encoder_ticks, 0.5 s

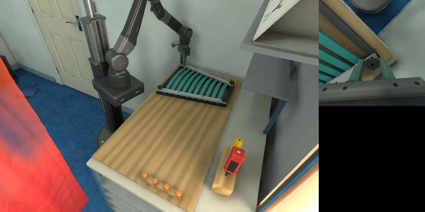R joints -78 39 89 0 51 12, 226 465 63, 0 1 -100, -92 40 0, 38. Torso joints 484. Base. Camera 1010 -538 745, -53 52 -67, 69 72 1
1161,2495,3059,2047,2632,2180,38,484,0,0,2048

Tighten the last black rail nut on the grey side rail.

1160,2497,3057,2046,2632,2180,1,484,0,0,2048
